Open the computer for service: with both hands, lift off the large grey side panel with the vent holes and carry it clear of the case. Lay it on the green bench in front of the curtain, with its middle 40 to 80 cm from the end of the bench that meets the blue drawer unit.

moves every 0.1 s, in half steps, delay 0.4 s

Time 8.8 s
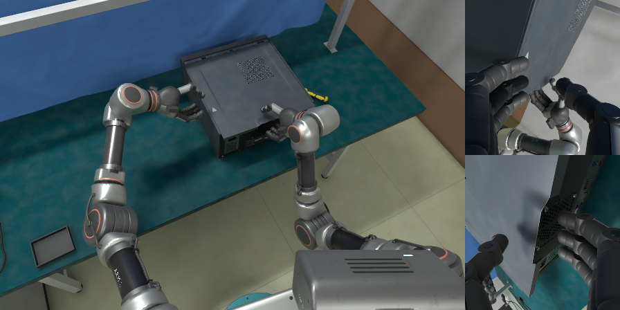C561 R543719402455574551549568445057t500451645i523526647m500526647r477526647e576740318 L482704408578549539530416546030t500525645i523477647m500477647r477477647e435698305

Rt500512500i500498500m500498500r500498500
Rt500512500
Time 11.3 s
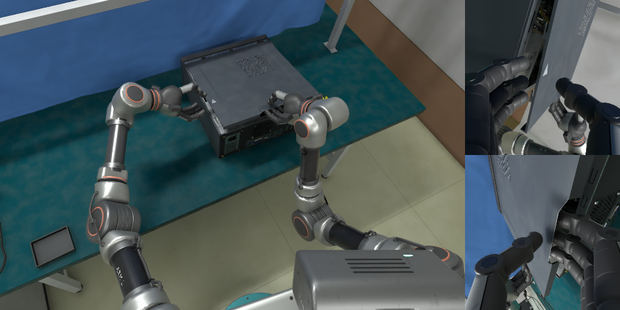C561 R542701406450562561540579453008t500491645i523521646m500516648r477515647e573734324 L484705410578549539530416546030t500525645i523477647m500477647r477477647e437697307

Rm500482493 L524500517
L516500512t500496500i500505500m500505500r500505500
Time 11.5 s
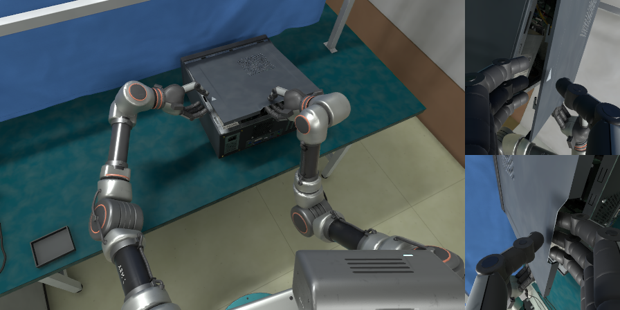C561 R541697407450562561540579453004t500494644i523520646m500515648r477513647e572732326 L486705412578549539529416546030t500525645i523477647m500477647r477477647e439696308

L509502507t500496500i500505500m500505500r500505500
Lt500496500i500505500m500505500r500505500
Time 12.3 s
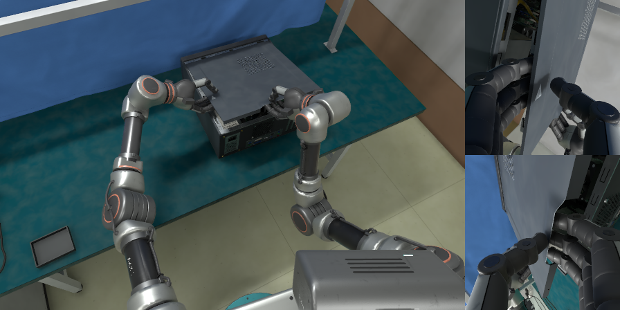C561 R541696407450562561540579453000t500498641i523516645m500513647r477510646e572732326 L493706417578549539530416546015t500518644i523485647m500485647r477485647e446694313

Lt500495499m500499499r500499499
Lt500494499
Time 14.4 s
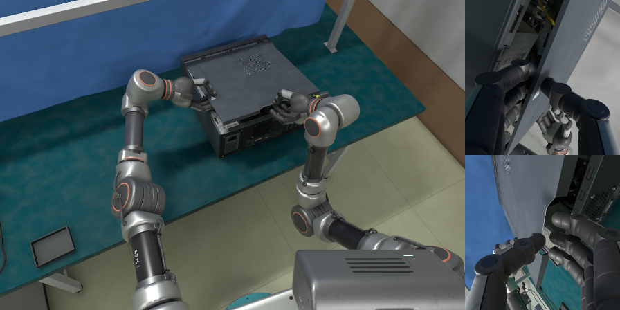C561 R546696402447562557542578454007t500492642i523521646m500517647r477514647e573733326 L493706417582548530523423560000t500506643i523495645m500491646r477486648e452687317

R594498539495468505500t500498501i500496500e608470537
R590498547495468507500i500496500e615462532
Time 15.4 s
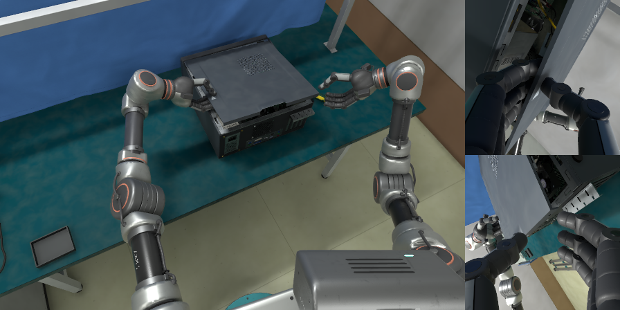C561 R586696416423562516557578475034t500473645i523525646m500525647r477525647e635717345 L493706417582549531523423560000t500506643i523496645m500491646r477485648e452687317

R483508524495484503500
R489502509 L498498498
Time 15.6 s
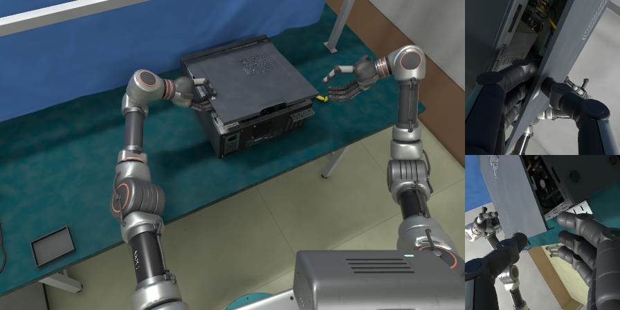C561 R590697424419559504557579479034t500473645i523525646m500525647r477525647e639705351 L493706417582549531523423560000t500506643i523496645m500491646r477485648e452687317

hold
hold
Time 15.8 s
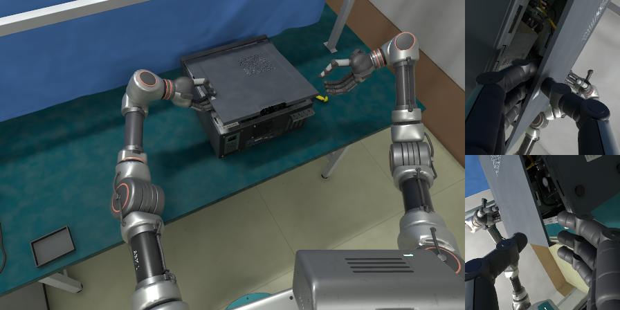C561 R588700433417555489556581483034t500473645i523525646m500525647r477525647e635693357 L493706417582549531523423560000t500506643i523496645m500491646r477485648e452687317

Li500504498r500529484
hold
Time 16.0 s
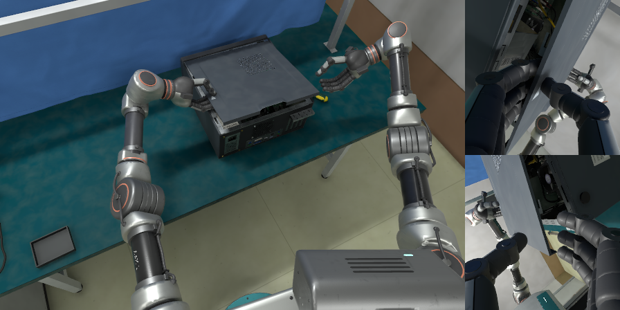C561 R586700436416552482555582485034t500473645i523525646m500525647r477525647e628682361 L493706417582549531523423560000t500506643i523495645m500491646r477486648e452687317

hold
R498500500
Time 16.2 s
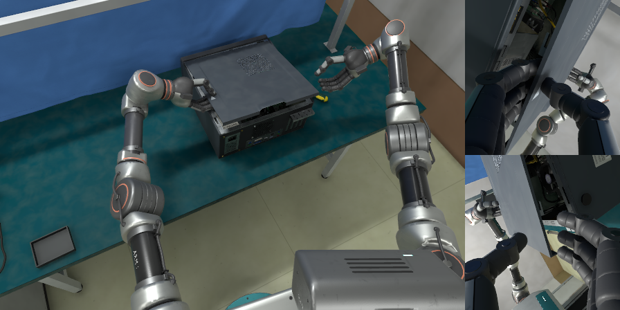C561 R586701436417552482555582485034t500473645i523525646m500525647r477525647e628681361 L493706417582549531523423560000t500506643i523495645m500491646r477486648e452687317

Lt500480489i500503499m500518491
hold
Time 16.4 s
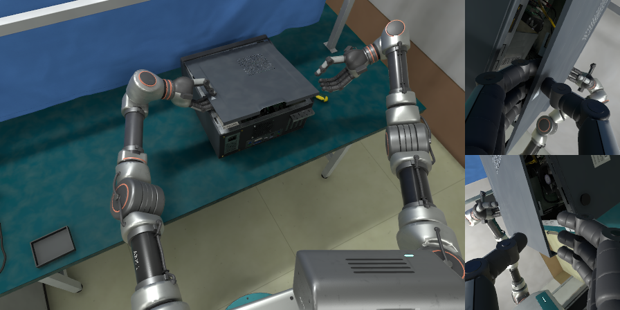C561 R586701436417553482555582485034t500473645i523525646m500525647r477525647e628682361 L493706417582549531523423560000t500506643i523495645m500491646r477486648e452687317

R500500500
hold
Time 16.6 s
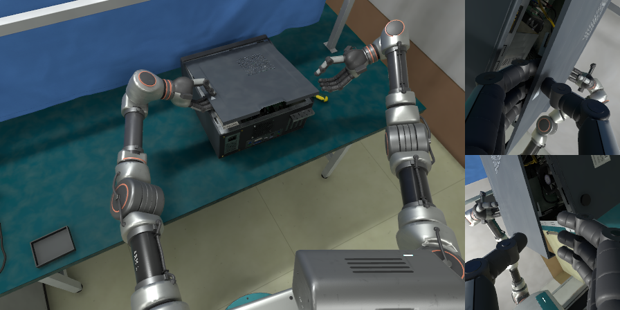C561 R586701436417553482555582485034t500473645i523525646m500525647r477525647e628682361 L493706417582549531523423560000t500506643i523495645m500491646r477486648e452687317

R496502499
R481514493504500503500
R465526487508500503500t500503500i500498500m500497500r500497500 Lr500530483
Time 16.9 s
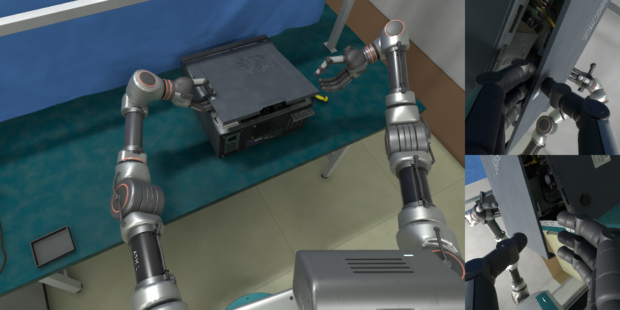C561 R585701436417553482556582485034t500473645i523525646m500525647r477525647e628682361 L493706417582549531523423560000t500506643i523495645m500491646r477486648e452687317

R456520486506500503500t500505500i500495500m500495500r500495500
R449506489m500495500r500495500
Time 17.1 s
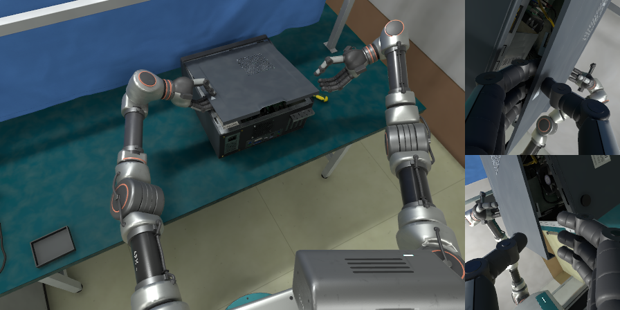C561 R585701436417553482555582485034t500473645i523525646m500525647r477525647e627682361 L493706417582549531523423560000t500506643i523495645m500491646r477486648e451687317

R457500492t500505500i500495500m500495500r500495500
R471498494t500505500i500495500m500495500r500495500
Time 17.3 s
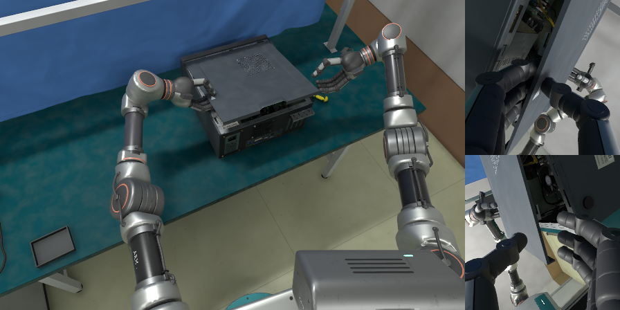C561 R582703435417553483555583487034t500473645i523525646m500525647r477525647e628685361 L493706417582549531523423560000t500506643i523495645m500491646r477486648e452687317

R484500496t500505500i500495500m500495500r500495500
R496500499t500505500i500495500m500495500r500495500
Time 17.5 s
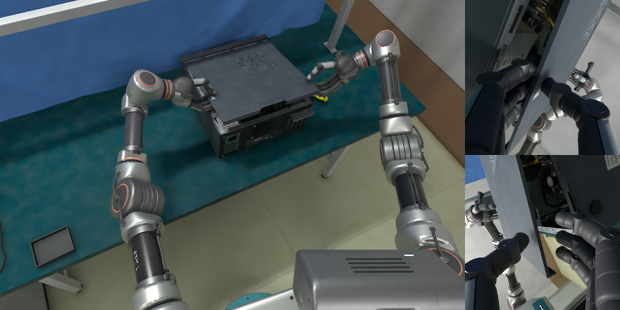C561 R579705434416552484554583488030t500475645i523523646m500523647r477522647e628692359 L493706417582549531523423560000t500506643i523495646m500491646r477486648e451687317

Rt500505500i500495500m500495500r500495500 Lt500481490i500503499r500530482
Rt500505500i500495500m500495500r500495500
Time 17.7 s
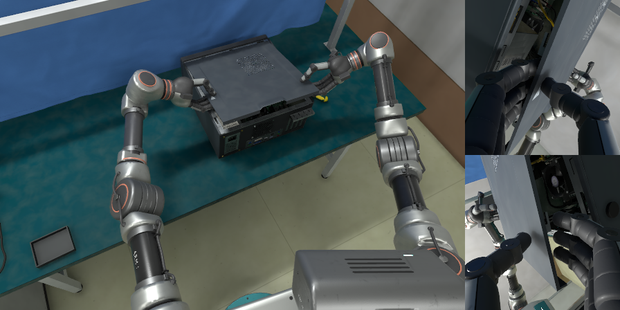C561 R573705433416552484554583488023t500479645i523519646m500519647r477519647e626694359 L493706417582548531523423560000t500506643i523495646m500491646r477486648e452687317

Rt500505500i500495500m500495500r500495500
Rt500505500i500495500m500495500r500495500
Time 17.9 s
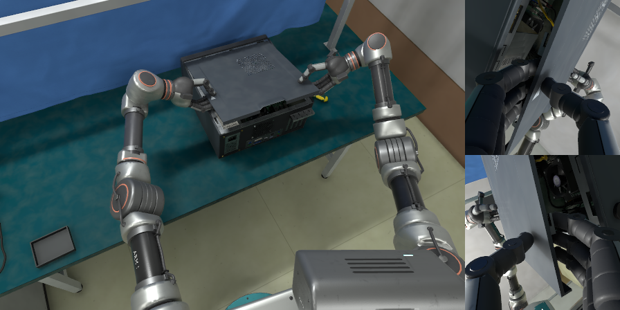C561 R571705433416552484554583488017t500481645i523516646m500516647r477516647e626695358 L493706417582549531523423560000t500506643i523495646m500491646r477486648e451687317

Rt500499500i500500499m500495500r500495500
R500496500502500500500m500495500r500495500 L500496498498500500500
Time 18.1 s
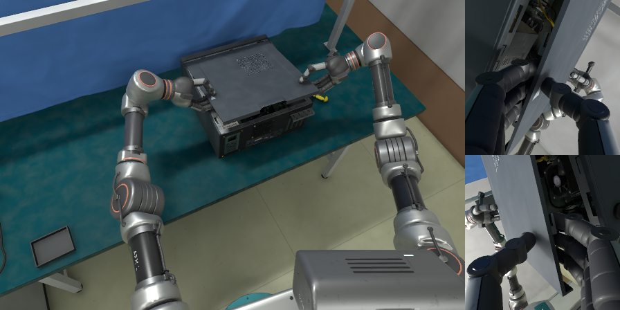C561 R571705433416552484554583488012t500484645i523513647m500513647r477513647e626694358 L493706417582549531523423560000t500506643i523495646m500491646r477486648e451687317

R502490498510500503500t500507498i500495499m500498499r500498499 L500490498509500505500
R502484498517500508500t500519492i500489497m500493496r500493496 L501482496521500509500
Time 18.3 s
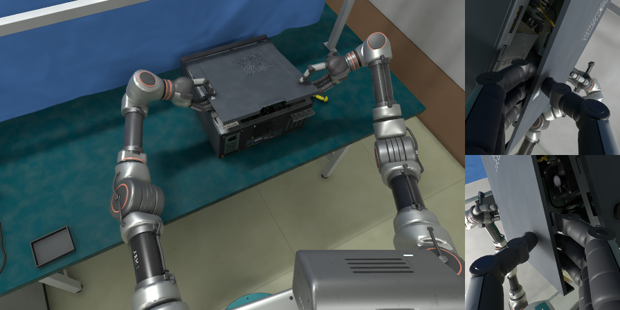C561 R571705433416552484554583488007t500486645i523512647m500511647r477510647e626694358 L493706417582549531523423560000t500506643i523495646m500491646r477486648e451688317

R500480498519500509500t500528485i500484494m500488494r500489494 L501478496525500511500
R501480496519500509500t500528483i500480491m500486493r500488494 L499478494527500512500
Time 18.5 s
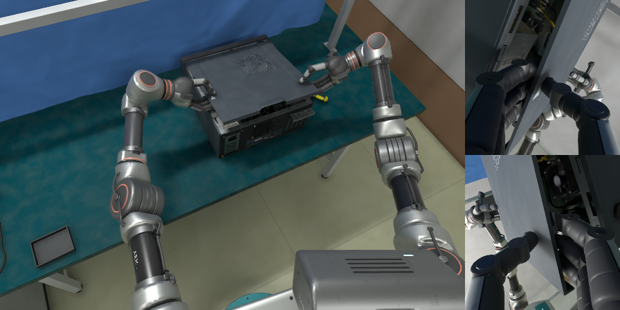C561 R571705433416552484554583488005t500485645i523512647m500508647r477507647e626694358 L493706417582549531523423560000t500506643i523495646m500491646r477486648e451688317

R501482494519500509500i500478490m500485493 L497480492527500512500i500508497r500525485
R500484488517500506500t500525485i500477489m500485492 L494480487527500512500t500481490i500511495r500523486
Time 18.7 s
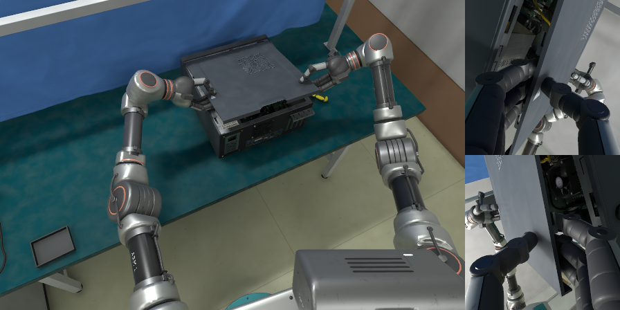C561 R572704433416552486553584491003t500486645i523512647m500506647r477506647e626696358 L493705417581549533525421556000t500506643i523494646m500491646r477487647e450689316

R497484481518500504500i500475489r500493496 L491480481529500512500i500514493r500521487
R493484477520498505500t500524486i500474488r500494497 L485482474529500512500
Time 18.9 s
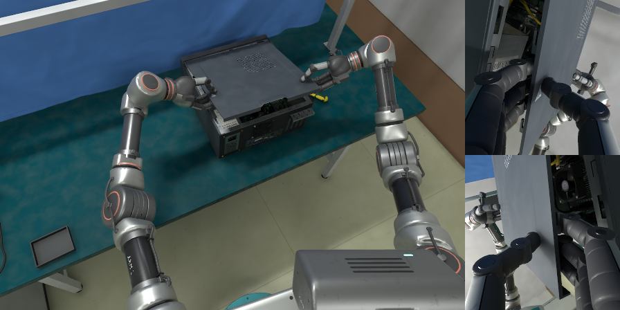C561 R571701433413549490549587498000t500490644i523513648m500506646r477503645e628698357 L493703417578549539530416546000t500506643i523491647m500491646r477491645e446691314

R490484472520498505500 L482482469527500512500i500518491r500518489
R490488470518500504500 L482484469525500511500
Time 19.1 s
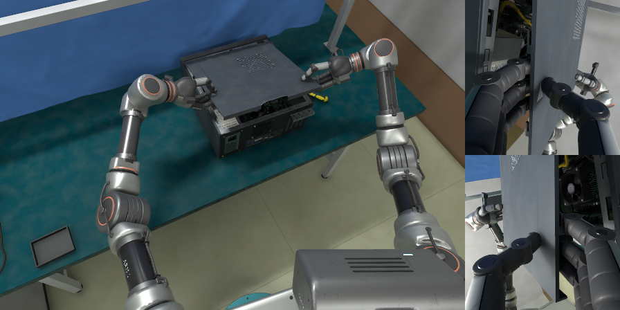C561 R571700432411546493546589503000t500491643i523515648m500506646r477501644e629701355 L493701416575548545534413537000t500507643i523489648m500492646r477494644e443694311

R495492479 L487488478517500508500
Li500520491r500516491
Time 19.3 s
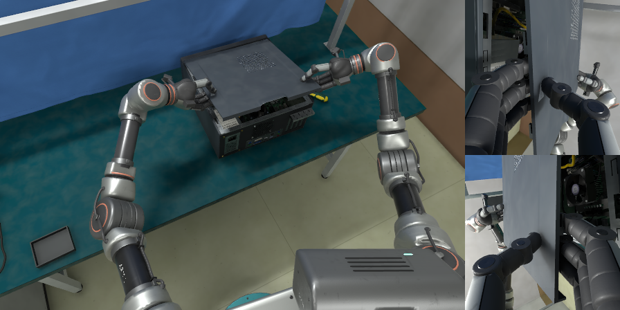C561 R570698430410544496544590507000t500491643i523515648m500506646r477501644e631704354 L493699414573547550538412527000t500507643i523487649m500492646r477496643e439696308

R504496501504498499500
Li500521490m500518491r500515491
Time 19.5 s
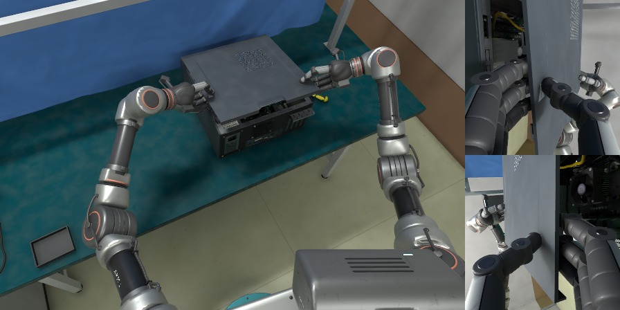C561 R568697427409542498542590513000t500491643i523514648m500506646r477501644e632708351 L491698411571545555542411519000t500507643i523486649m500492646r477496643e434699304

R502496498504500499500
hold
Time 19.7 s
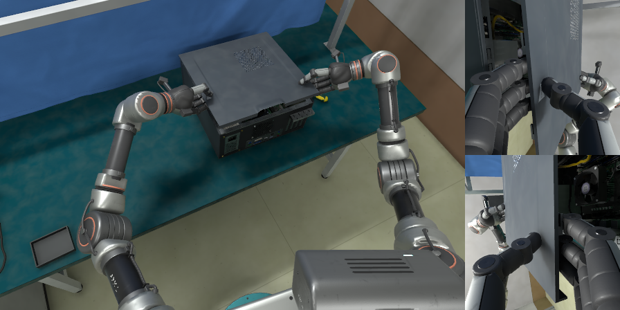C561 R568697425409541499541590514000t500491643i523513648m500506646r477502644e633711350 L490697409570544557544411515000t500507643i523486649m500492646r477496643e431701301

hold
R486496484 L478496483
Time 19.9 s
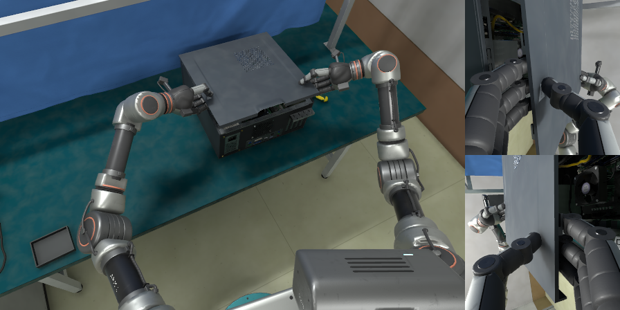C561 R568697425409541498540590515000t500491643i523513648m500506646r477502644e633710350 L490697410570544557544411514000t500507643i523486649m500492646r477496643e431701301

R464496467 L458496466t500481491i500522489r500514492
R445492448 L436494449e458514456
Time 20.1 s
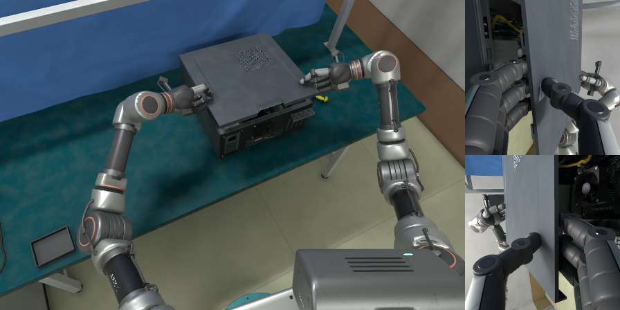C561 R568697425409541499540590515000t500491643i523513648m500506646r477502644e633711350 L490697409570543556544411514000t500507643i523486649m500492646r477496643e431701301

R430490436 L422492437
R424494433 L416494434
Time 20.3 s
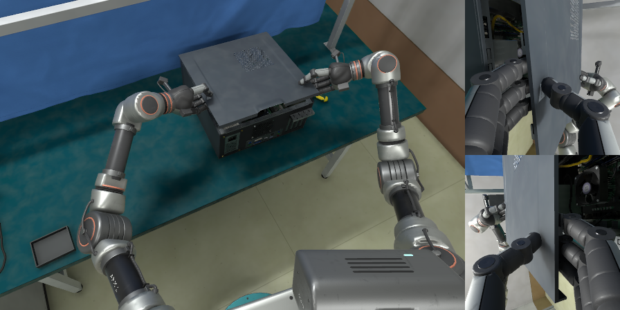C561 R568697425409541499540590515000t500491643i523513648m500506646r477502644e633711350 L490697409570543556543411514000t500507643i523486649m500492646r477496643e431701301

R422494433t500523487i500475488 L416494434500502502500
R422494435 L416494436i500523488r500513493
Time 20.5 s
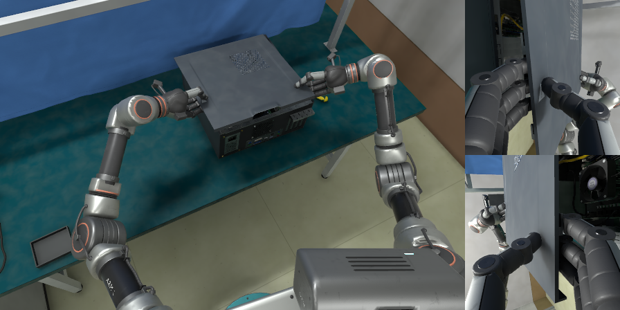C561 R562696421409541499540590515000t500491643i523513648m500506646r477502644e632713348 L485697405570544557544411514000t500507643i523486649m500492646r477496643e428702298

R422494437 L414496438
R422496437 L414496438
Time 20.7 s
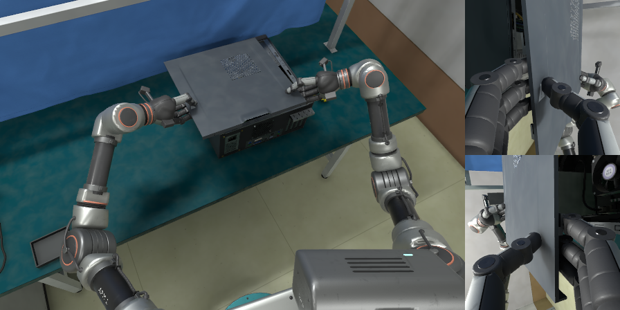C561 R554696413409541499540590515000t500491643i523513648m500506646r477502644e631718346 L476696397570543557543411514000t500507643i523486649m500492646r477496643e423704291

R420496436504502499500 L414496438
R420496438 L411498439502500502500
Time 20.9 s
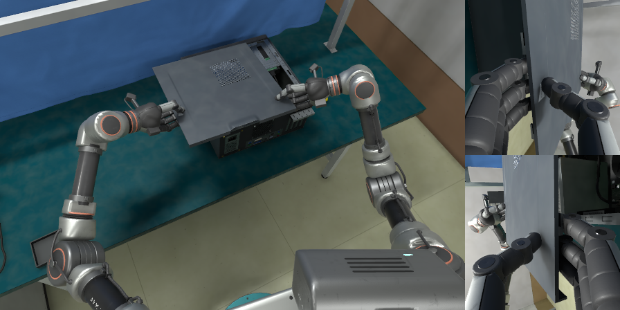C561 R545696406409541499540590515000t500491643i523513648m500506646r477502644e628721344 L467696390570544556544411514000t500507644i523486649m500492646r477496643e417704284

R420498438 L411498441
R419500440 L411500441i500524487m500518490r500512493
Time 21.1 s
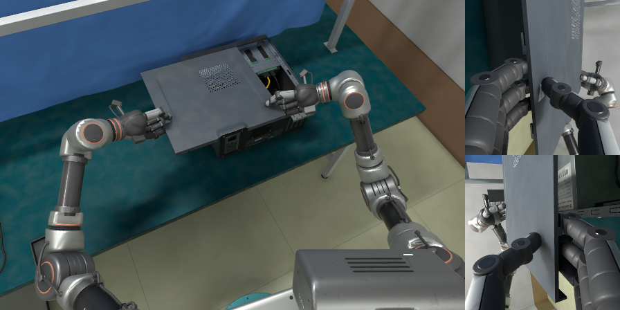C561 R536695399409541499540590515000t500491643i523513647m500506646r477502644e625724342 L458696384571544556544411514000t500507644i523486649m500492646r477496644e412705277

R419502442 L411502441
R417504442 L411504443
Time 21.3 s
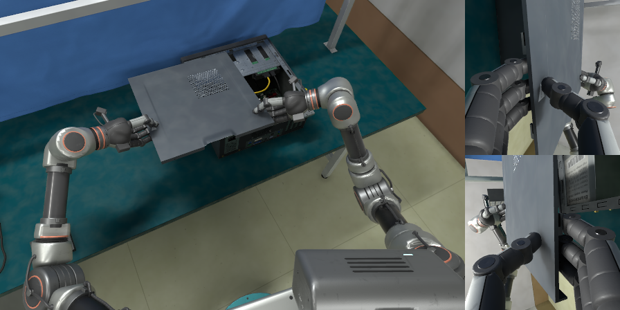C561 R527695392409541500540590515000t500491643i523513647m500506646r477502644e621727341 L449696377571544556544411514000t500507644i523486649m500492646r477496644e408705270

R417506442t500523488i500475487m500484492 L411508443
R417512444 L411512445500500502500r500511494
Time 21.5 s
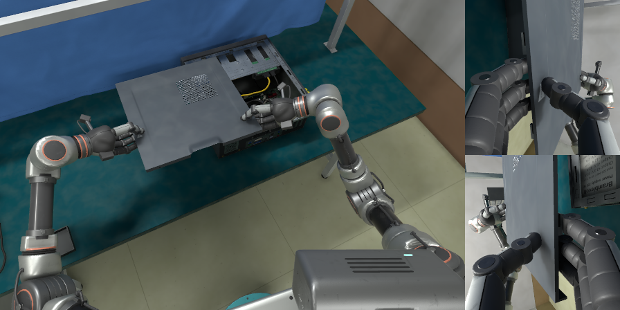C561 R518696386409541500540590515000t500491643i523513647m500506646r477502644e616729339 L440696371571543556543411514000t500507644i523486649m500492646r477496644e405704263

R417516444503502496500 L410516447
R419524446503502494500e435512475 L412524448499500504500
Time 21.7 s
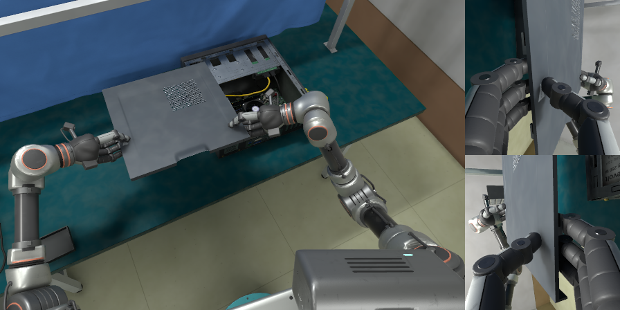C561 R511696381409541500540590515000t500491643i523513647m500506646r477502644e610731338 L433697366571543556543411514000t500507644i523486649m500492646r477496644e402703257

R422532451503502492500e416520454 L416532450497500506500
R427544456501502492500e404528432 L421544455495500505500
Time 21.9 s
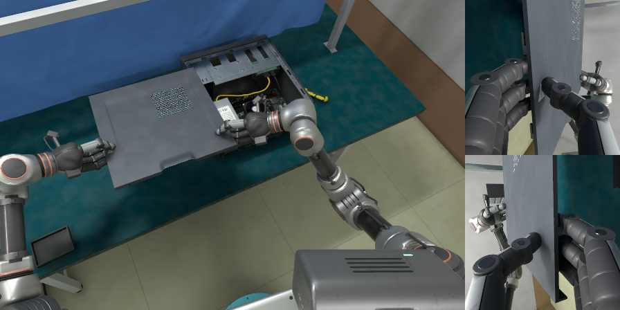C561 R502697375409541500540590515000t500491643i523512647m500506646r477502644e604733336 L424698360571543556543411514000t500507644i523486649m500492646r477496644e400702251

R435556459501502492500e430524436 L429558462495498505500
R450572469501502490500 L444572470495498507500
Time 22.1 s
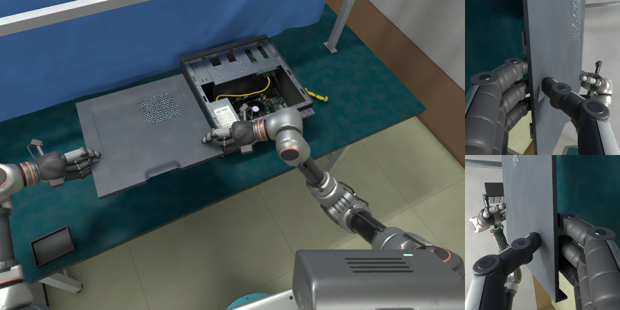C561 R492699369409541500541590514000t500491643i523512647m500506646r477502644e597734334 L414700354571543555543411514000t500507644i523487649m500492646r477496644e399701247

R465582477501502490500 L459582478495498507500t500482491i500525486r500511495
R478590485503502490500 L474590486495498507500
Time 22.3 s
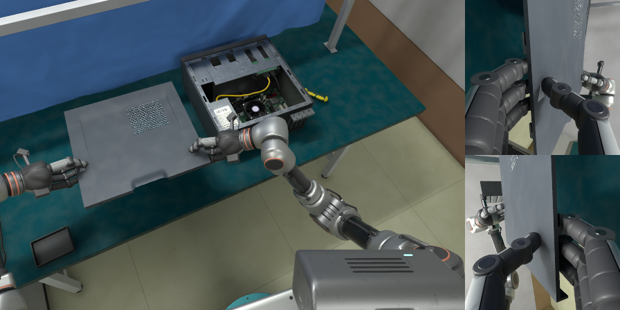C561 R481704362410543500543589514000t500491643i523512647m500506646r477502644e588737329 L403705347571545554544412515000t500507644i523487649m500492646r477496644e398700244

R489594492503502490500 L483594492
R497588495501502490500 L490588497497500506500
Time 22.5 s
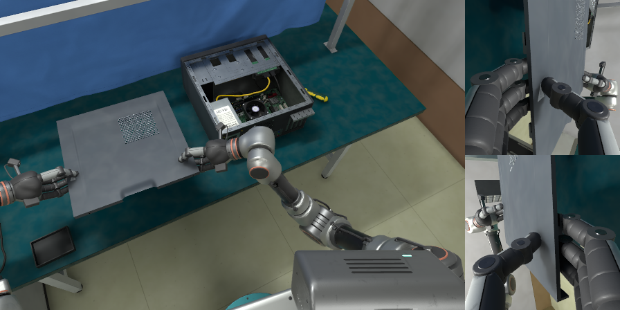C561 R474711358411545500544589513000t500491643i523512647m500506646r477502645e580740321 L396712343570547553545412517000t500507644i523487649m500492646r477495644e398700242

R500578498 L496576497495498507500
R504566501503502492500e516510490 L498560500
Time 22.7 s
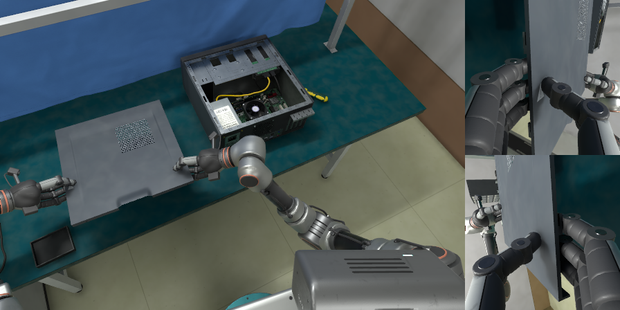C561 R470721355412547500547588511000t500491643i523512647m500506646r477502645e579742316 L392722341570549552546414519000t500507643i523487649m500491646r477495644e398702242

R504552499503502490500 L498550500497498506500
R504540499504502488500 L498538500497498508500
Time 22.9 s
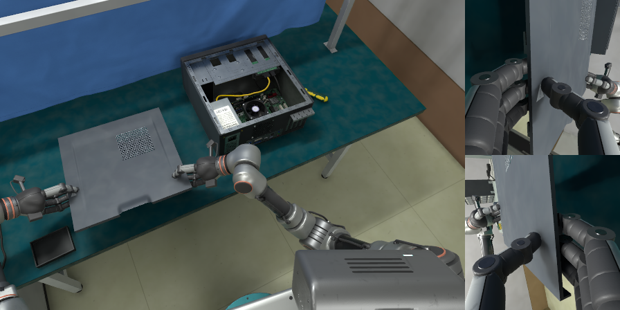C561 R469731355413549500549587511000t500491643i523512647m500506646r477503645e580745313 L391733341570550552547414520000t500507643i523487649m500491646r477495645e400705243

R504532501502502486500t500522488i500474486 L498528500495498509500
R502524502502502484500 L498522498492498513500t500483492i500526485m500519490r500511495
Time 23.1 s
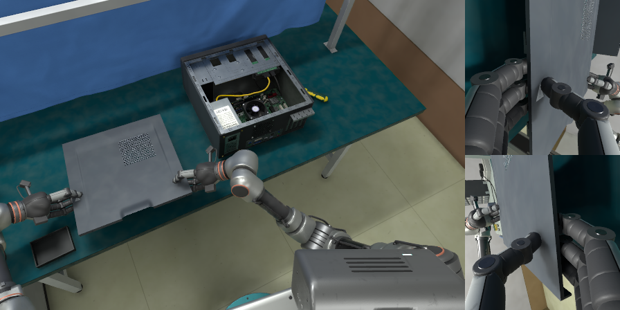C561 R469740355413550499550586510000t500491643i523512647m500506646r477503645e581747310 L391742341569552551548415522000t500507643i523487649m500491646r477495645e401707244

R504520503502502482500 L498518498492498515500
R504516501503502480500 L498514500490498513500
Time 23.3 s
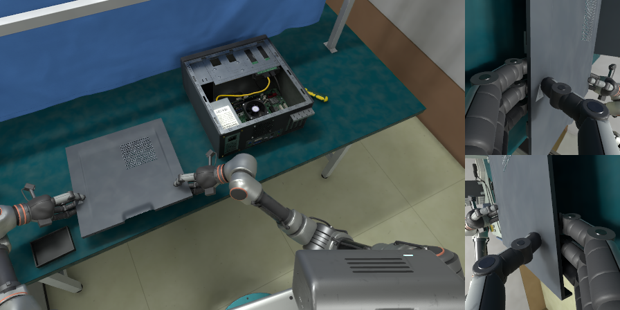C561 R469745354414552499551585510000t500491643i523513647m500506646r477503645e583747309 L391747341568553550549416523000t500507643i523487649m500491646r477494645e402709246

R502514500499502480500 L498510500486496510500
R502512502495502479500 L496508499484498510500
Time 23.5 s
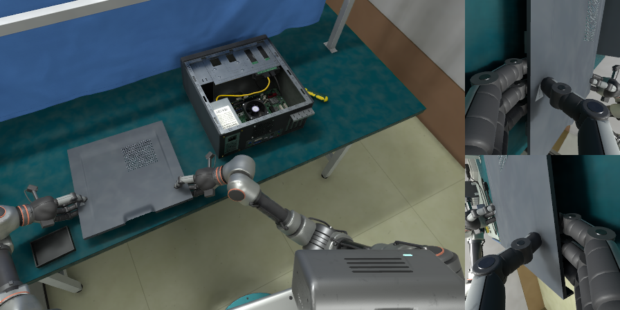C561 R469748354416555499554583509000t500491643i523513647m500506646r477503645e583748309 L391751341567556549551418525000t500507643i523487649m500491646r477494645e403709247

R502508502493502479500t500521490i500472485r500489495 L496506501483498510500m500522488r500515493
R504506503 L498506500487498508500
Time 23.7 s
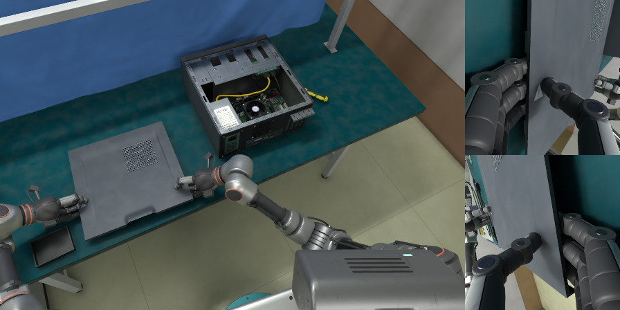C561 R469751355419559499559581508000t500491643i523514648m500506646r477504645e582747309 L391753341565560547554421528000t500507643i523487649m500490647r477493646e402709246

R502504500502500486500r500486494
hold
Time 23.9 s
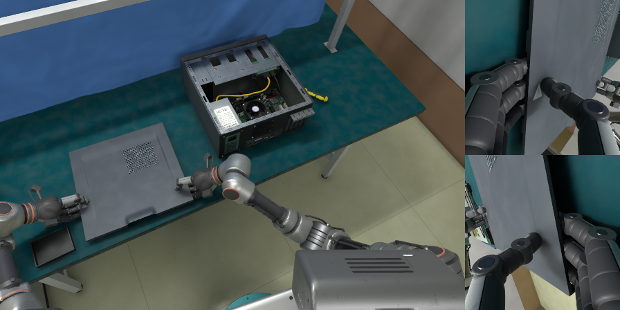C561 R469753355422563497563578506000t500491643i523514648m500507646r477505646e580746310 L391754341563564544555423532000t500507643i523487648m500490647r477492646e402709247

R502502500
R502504500502502486500t500517493i500480491m500488494r500489495 L498504500497498508500t500487495i500517492m500517492r500513494
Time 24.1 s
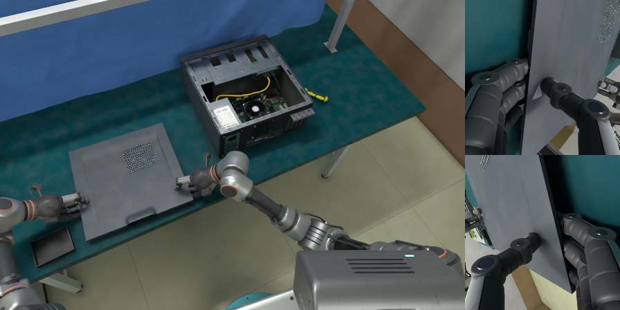C561 R469753355424565495565576503000t500490643i523514648m500507646r477507646e578745311 L391755341563567540556426536000t500507643i523488648m500490647r477491647e402707250

R500506500503502478500t500506498i500492497m500496498r500496499 L500504502492498515500t500495498i500506497m500506497r500504498
R498508500502502468500t500499500i500501500m500501500r500501500 L501502504487498522500t500501500i500499500m500499500r500499500
